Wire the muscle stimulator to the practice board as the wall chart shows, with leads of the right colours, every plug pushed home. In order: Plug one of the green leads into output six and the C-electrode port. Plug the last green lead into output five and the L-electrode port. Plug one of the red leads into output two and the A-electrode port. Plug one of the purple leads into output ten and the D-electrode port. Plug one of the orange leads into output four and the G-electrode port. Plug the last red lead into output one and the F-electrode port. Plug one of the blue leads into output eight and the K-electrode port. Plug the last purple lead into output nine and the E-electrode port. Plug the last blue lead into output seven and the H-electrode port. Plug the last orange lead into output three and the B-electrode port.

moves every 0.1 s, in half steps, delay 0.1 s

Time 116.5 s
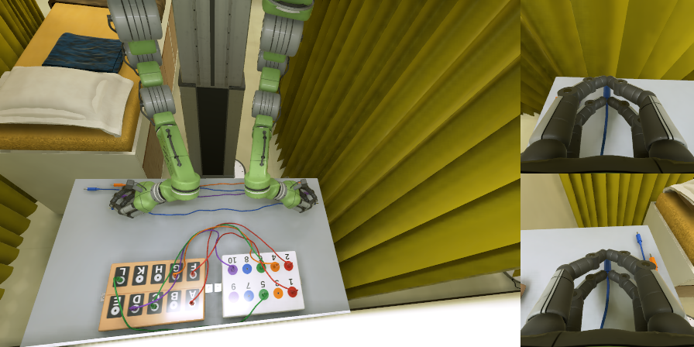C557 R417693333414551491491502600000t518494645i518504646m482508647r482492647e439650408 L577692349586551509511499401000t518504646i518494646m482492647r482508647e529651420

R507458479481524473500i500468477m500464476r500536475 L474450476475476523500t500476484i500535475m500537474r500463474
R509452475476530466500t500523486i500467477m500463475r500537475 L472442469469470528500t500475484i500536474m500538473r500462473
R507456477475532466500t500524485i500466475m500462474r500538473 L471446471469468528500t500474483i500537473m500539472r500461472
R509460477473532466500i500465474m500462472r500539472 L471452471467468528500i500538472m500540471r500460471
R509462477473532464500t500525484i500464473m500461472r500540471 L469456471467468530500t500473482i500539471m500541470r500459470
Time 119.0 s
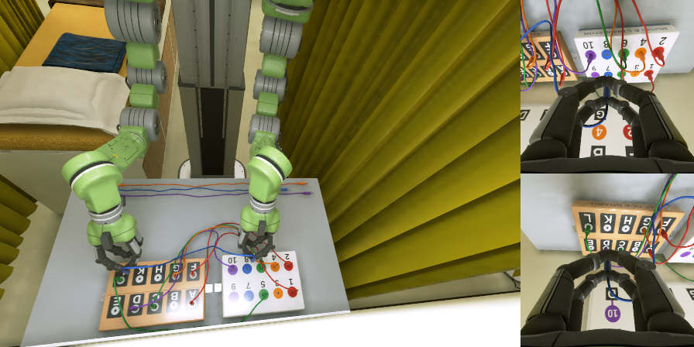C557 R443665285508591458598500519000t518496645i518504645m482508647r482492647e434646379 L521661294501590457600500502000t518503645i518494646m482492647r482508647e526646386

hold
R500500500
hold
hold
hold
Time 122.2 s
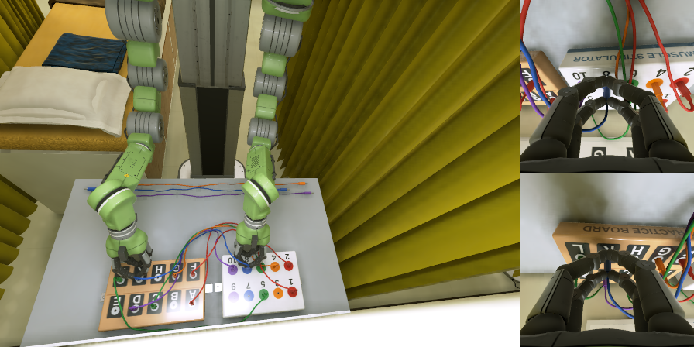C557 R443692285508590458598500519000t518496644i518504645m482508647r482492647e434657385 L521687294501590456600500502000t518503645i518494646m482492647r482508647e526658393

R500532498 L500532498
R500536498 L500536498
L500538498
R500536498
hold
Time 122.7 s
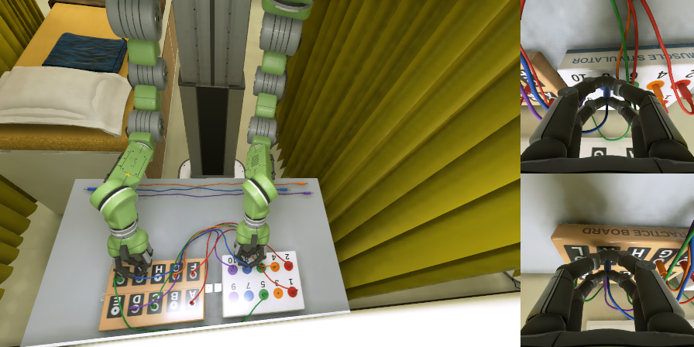C557 R443693285508589456598500519000t518496644i518504645m482508647r482492647e434658386 L521688294501589454600500501000t518503645i518494646m482492647r482508647e527659394

hold
R500524498t500531477i500455460m500452458r500548457 L500526498t500468476i500546460m500548458r500452458
R500514498t500517489i500472481m500468479r500532479 L500516500t500483488i500529480m500532479r500469479
R500506500t500499500i500498498m500494496r500506496 L500508500t500502499i500504497m500506496r500494496
R500500500t500492502i500508501m500504500r500495500 L500502502t500509502i500493501m500495500r500504500
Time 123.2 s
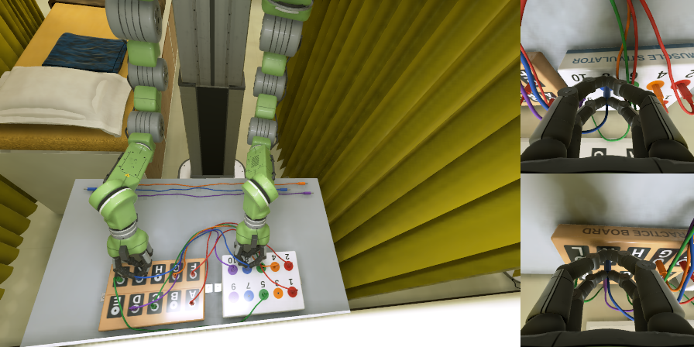C557 R443693285509590457598500519000t518495645i518504646m482508647r482492647e434658386 L521688294501590456600500501000t518504645i518494646m482492647r482508647e527659394

R501496504m500505500r500494500 L501496506r500505500
R500488508m500505500 L500490510m500494501r500505501
R498474518m500503500 L501476516m500497500r500505500
R495464523m500501500r500499500 L501464525t500501500i500499500m500499500r500504501
R494454527502498502500m500499500r500501500 L502450531502502498500m500501500
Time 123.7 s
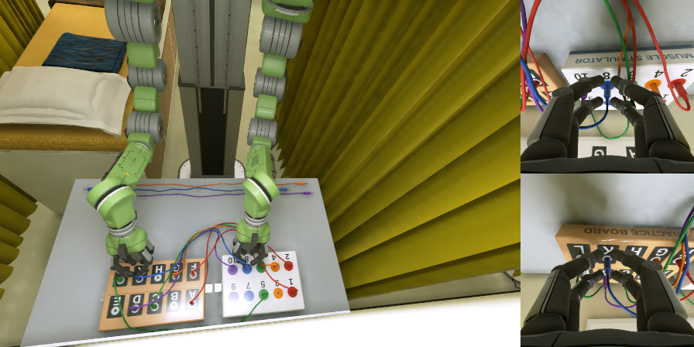C557 R443690287508591459598500519008t518488647i518512647m482513646r482487647e434658386 L521685296501591458600500501008t518512647i518488647m482486647r482513646e527658394

R494446529505494507500r500501500 L503440535507504497500r500499500
R491438535511486515500 L511436543515514489500
R487436540519478525500 L522438552525524479500
R484452548526472532500 L533460558531530472500
R481474551527468534500 L540484562533532470500
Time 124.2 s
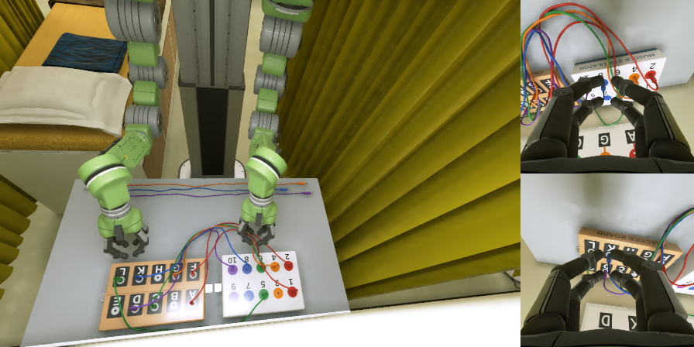C557 R440675297500595468594511531009t518487647i518512647m482512646r482487647e434651386 L525670308506595469599490488009t518512647i518488647m482487647r482513647e526651394

R476492554529468535500 L546502563535532471500
R475502558529468535500 L550508564535532471500
R473508558529468535500 L550514562535532469500
R473512558529468537500 L548516561535534469500
R475512558527468536500 L548516561535534469500
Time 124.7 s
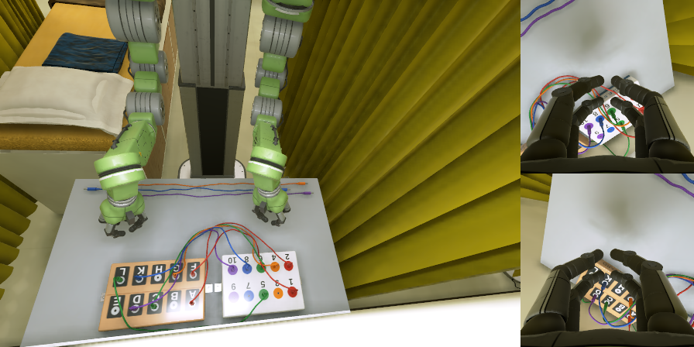C557 R432674312475596489575526561009t518487647i518512647m482512646r482487647e436641389 L538671324527596493585473454009t518512647i518488647m482487647r482513647e527640400

R475512560527468534500e508494530 L548516561533532468500e500492531
R475512558527470534500e506506528 L546516561533532470500e498508530
R477514559529470537500e506512530 L546516561535532471500e499516533
R477516559529468537500e505516536 L546516561535532469500e500522537
R478514557527468534500e500516539 L544518561533532468500e501526543
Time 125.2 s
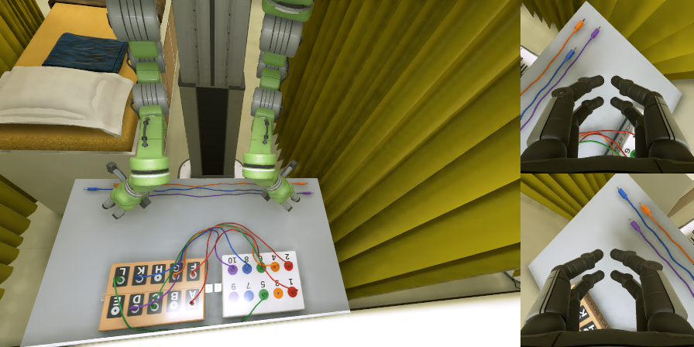C557 R426677326449586500547528584009t518487647i518512647m482512646r482487647e438640398 L550675339550586508561472426009t518512647i518488647m482487647r482513647e527639409

R478514557527470534500e497518542 L542518560533532470500e502530547
R477516559527470534500e499508522 L542520560533532470500e505538552
R480520557527470534500 L544522561533532470500
R480524555525470534500e494502527 L544526561533530470500e509538565
R483540550522474529500e495496523 L546544555528528473500e511540564
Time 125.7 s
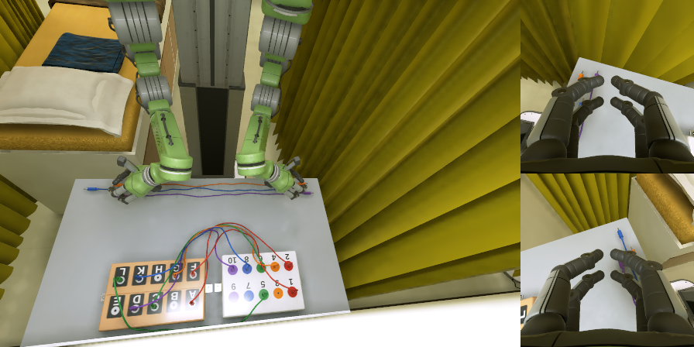C557 R418681342422563500510512599009t518487647i518512647m482512646r482487647e437644411 L564680357577563512525488404009t518512647i518488647m482487647r482513647e528648423

R488554538517478524500 L546556543523522478500
R493554523511486515500 L539558527513514486500
R496546509505494505500 L528550514506506493500
R500532502 L515532505
R500518502500500500500 L507518504
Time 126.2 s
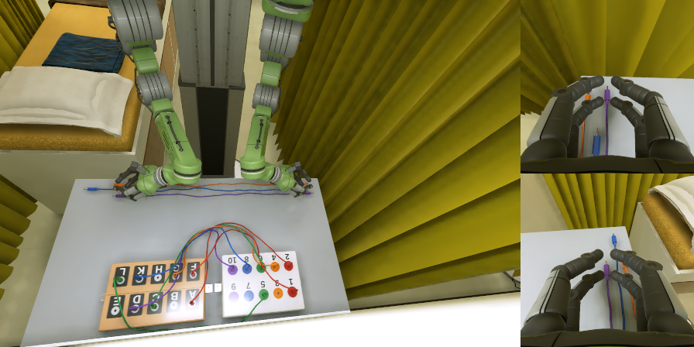C557 R416693349414550496495500600009t518487647i518512647m482512646r482487647e435646418 L574693365586550509510500401009t518512647i518488647m482487647r482513647e530656435

R500506502
L500502502
L500500502
R500500502
hold
hold
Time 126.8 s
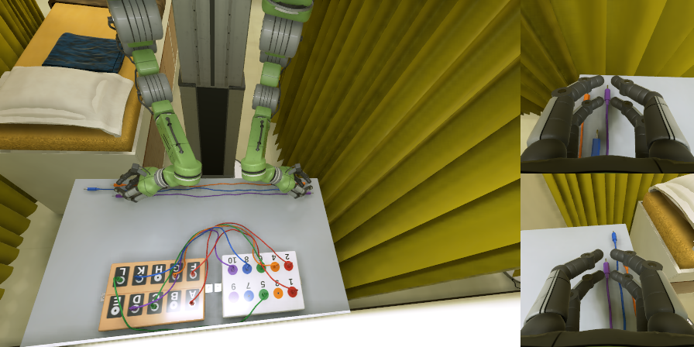C557 R416695349414550496495500600009t518487647i518512647m482512646r482487647e435648418 L575695365586550509510500401009t518512647i518488647m482487647r482513647e530657436

R496520501500494500500 L504520501
R492540500500488500500 L508540502500502500500
R489540502 L510538502
R489528502 L510528502
R490520500 L510520502
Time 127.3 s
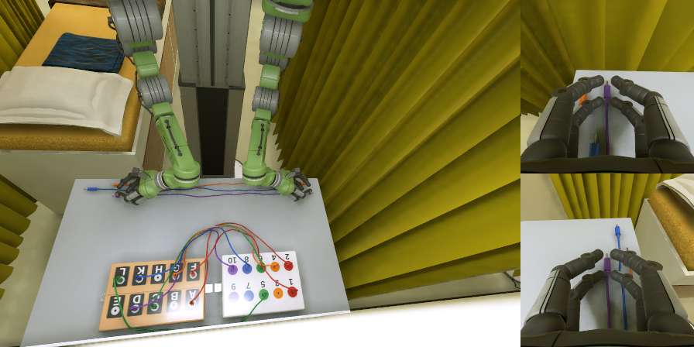C557 R414702348414550491490500599009t518487647i518512647m482512646r482487647e434651420 L577702365586550508510500400009t518512647i518488647m482487647r482513647e530659436

R490514500 L507512504
L506504501
R493506503m500500501 L503504503
Rr500498501
Rm500501501 L502502500
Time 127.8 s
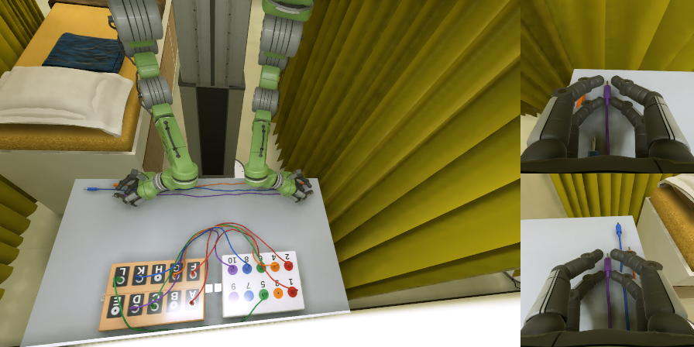C557 R413704348414550491490501599009t518487647i518512647m482512646r482489646e434653420 L578704365586550508509499400009t518512647i518488647m482488646r482513646e530660436

Rt500503500i500497500m500499501r500501501 Lt500497499i500503500m500502500r500498500
Rt500505500i500495500m500497501r500504501 Lt500494500i500505500m500504500r500496500
R495506503t500505500m500496501 Lt500495500
Rt500505500i500495500m500495500r500505500 Lt500496500i500505500m500504500r500495500
Rt500503499i500495498m500494498r500506498 Lt500499500i500501500m500501500r500499500
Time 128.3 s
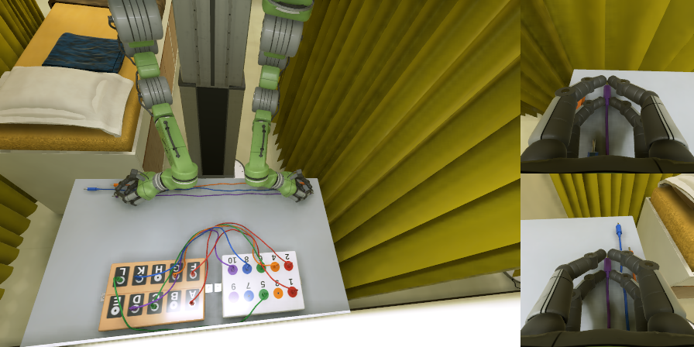C557 R413704348414550491490501599000t518492647i518508647m482510647r482490647e434653420 L579704365586550508509499400000t518507647i518492647m482490647r482511647e530660436

Rt500505497i500492496m500491495r500510495 Lt500495497i500508496m500508496r500491496
Rt500507497i500490496m500489495r500512495
R496502501t500507497i500490496m500488495r500513495 L500498502t500494497i500508496m500509496r500491496
R497496503t500508497i500489495m500487495r500514494 L498492502t500494498i500508497m500509497r500491497
R497486503t500508496i500488494m500486494r500515494 L498482502t500493498i500509496m500510496r500490496
R500476502t500509496i500486494m500485494r500516493 L498474502t500492497i500511495m500512495r500488495
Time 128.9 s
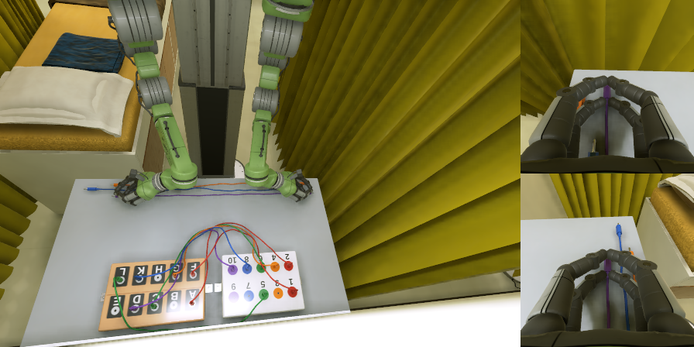C557 R412704348414550491490500599000t518494646i518506646m482509646r482492647e433653420 L579703365586550508509500400000t518506646i518494646m482491646r482509646e530660436

R505466503t500510495i500485493m500483492r500517492 L493468503t500492496i500512494m500513494r500487494
R509462504t500511495i500484492m500482492r500518491 L490464500t500491496i500513494m500514494r500486494
R512466502t500512494i500483491m500481490r500519490e500494502 L488466499t500490495i500515493m500515493r500485493
R512474502t500513494i500482491m500480490r500520490 L490472500t500490495i500516492m500516492r500484492
R506486501t500513493i500481490m500478489r500522489 L494484501t500489494i500517491m500517491r500482491
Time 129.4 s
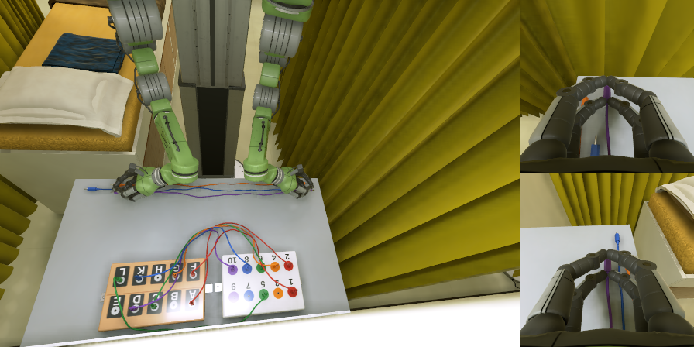C557 R414695348414550491490500599000t518495646i518505646m482508647r482492647e433650421 L576695365586550508509500400000t518505646i518494646m482492646r482509646e530658436

R502494500t500514493i500479489m500477488r500523488 Lt500488494i500518491m500519491r500481491
Rt500515492i500478488m500476487r500524487 Lt500487493i500519490m500520490r500480490
Ri500477487m500475486r500525486 Lt500486493i500521489m500521489r500479489
R500498502t500516491i500476486m500474485r500526485 L500498502t500486492i500522488m500522488r500478488
R499490494497504497500t500517490i500475485m500473484r500527484 L495488495497498503500t500485492i500523487m500523487r500476487
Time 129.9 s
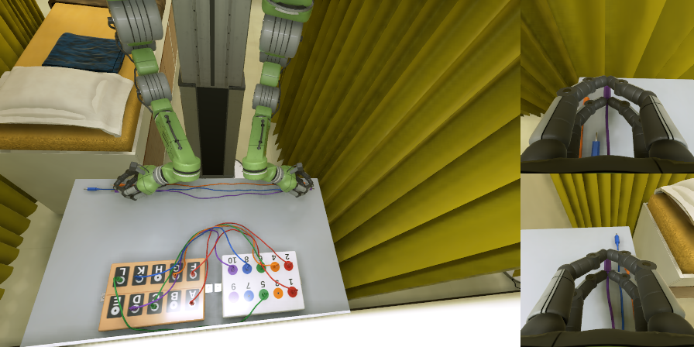C557 R415693348414550491490500599000t518495646i518505646m482508647r482492647e433649421 L576693365586550508509500400000t518505646i518494646m482492646r482509646e530657436

R501480486491508492500t500518490i500474484m500471483r500529483e504506489 L487476483491496506500t500484491i500524486m500525486r500475486e499494494
R504464472483518484500t500519489i500473483m500470482r500530482e509504477 L478456469479490512500t500483490i500525485m500526485r500474485e497484475
R504452462476528477500i500472482m500469481r500531481e514492462 L472442457467486520500i500526484m500527484r500473484
R505448458471532473500t500520488i500471481m500468480r500532480 L469440453462484525500t500482490i500527484m500528484r500472484
R505454458469534473500t500521488i500470480m500467479r500533479 L469448455462482527500t500481489i500528483m500529483r500471483
